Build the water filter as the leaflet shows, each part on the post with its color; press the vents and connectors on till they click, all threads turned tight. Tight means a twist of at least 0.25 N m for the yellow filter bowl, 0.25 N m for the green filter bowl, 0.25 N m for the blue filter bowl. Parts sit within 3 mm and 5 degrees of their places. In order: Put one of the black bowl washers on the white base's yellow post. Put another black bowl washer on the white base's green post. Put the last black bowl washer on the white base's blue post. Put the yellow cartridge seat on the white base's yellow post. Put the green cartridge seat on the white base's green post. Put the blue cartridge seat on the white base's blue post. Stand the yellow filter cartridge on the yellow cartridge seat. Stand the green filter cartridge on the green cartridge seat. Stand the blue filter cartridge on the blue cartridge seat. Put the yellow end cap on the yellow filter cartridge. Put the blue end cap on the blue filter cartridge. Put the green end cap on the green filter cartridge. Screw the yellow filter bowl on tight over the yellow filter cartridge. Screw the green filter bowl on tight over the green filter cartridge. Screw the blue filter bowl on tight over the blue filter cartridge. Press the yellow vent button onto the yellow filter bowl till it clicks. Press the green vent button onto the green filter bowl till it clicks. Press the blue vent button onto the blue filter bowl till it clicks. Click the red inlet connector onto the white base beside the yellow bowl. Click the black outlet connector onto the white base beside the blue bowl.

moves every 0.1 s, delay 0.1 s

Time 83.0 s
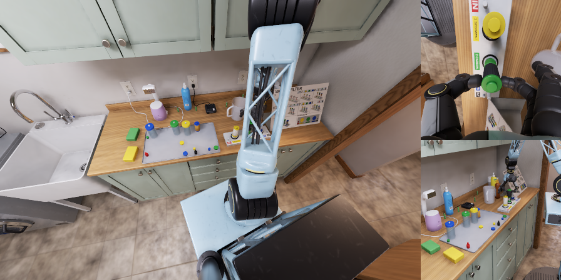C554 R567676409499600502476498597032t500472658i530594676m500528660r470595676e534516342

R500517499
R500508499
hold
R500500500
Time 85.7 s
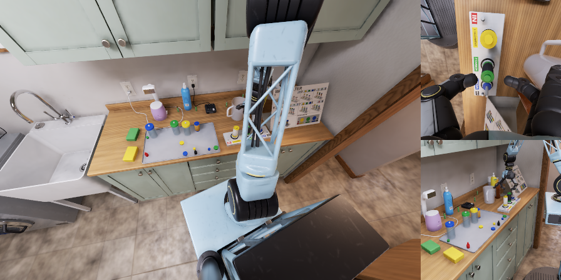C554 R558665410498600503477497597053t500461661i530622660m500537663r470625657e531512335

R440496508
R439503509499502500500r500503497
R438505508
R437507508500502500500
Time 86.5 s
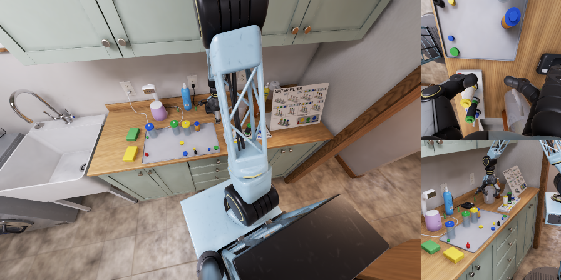C554 R505667417500600501482499598053t500461661i530622660m500537663r470622659e508515334

R441514511500502501500
R447517510500501501500
R458520508
R474520505
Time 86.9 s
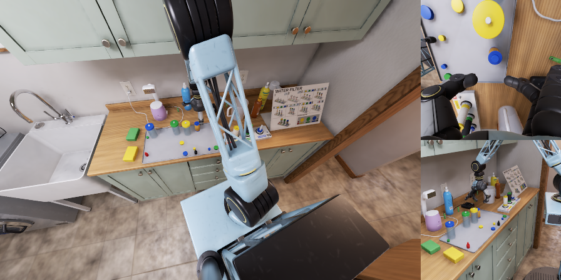C554 R480674421501600500484500599053t500461661i530622660m500537663r470622659e495522340

R490517502500501501500
R499510501
hold
hold
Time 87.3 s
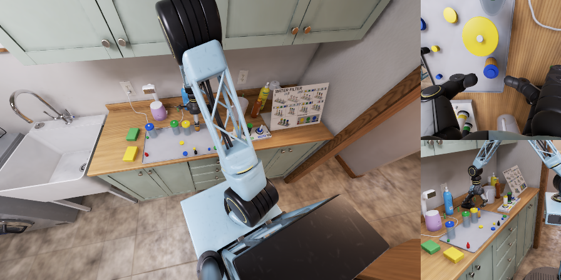C554 R475680422500600500485500599053t500461661i530622660m500537663r470622659e489527344

hold
R500508500
R499517501
R499524501
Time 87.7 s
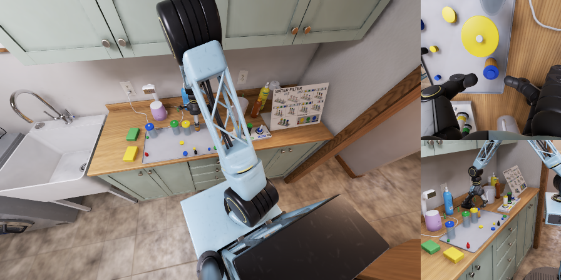C554 R475682422500600500485500599053t500461661i530622660m500537663r470622659e489527345

R499525500
R500519500
R500512500
R500505500
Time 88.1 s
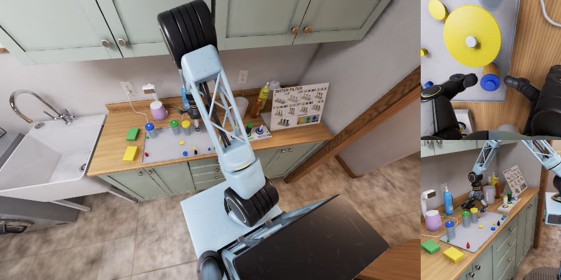C554 R475692422500600500485500599053t500461661i530622660m500537663r470622659e487532350

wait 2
Rt500502497i500503497m500498497r500502498
Rt500505497m500494497
R501500500t500509498m500491498
Rt500511499i500503497m500490499r500503497
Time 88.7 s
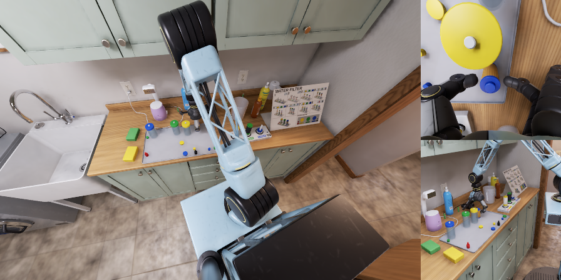C554 R475692422500600500485500599049t500463659i530622660m500535661r470622660e487533351

Rm500495500
Rt500506500m500495500
Rt500504499i500503497m500496498r500503497
Rt500505498i500499500m500492496r500499500
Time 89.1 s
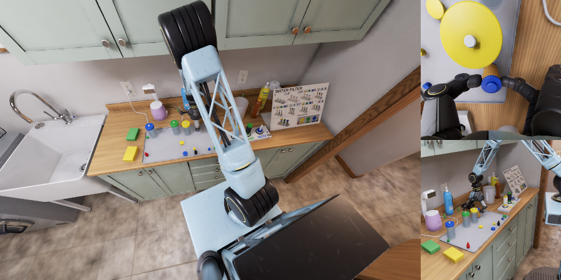C554 R475692422500600500485500599034t500471658i530621660m500529661r470621660e487533351

Rt500507497i500496503m500488495r500496504
R500499500i500494505m500489495r500494505
R500497500i500495504r500494504
R502491500i500496503r500494504
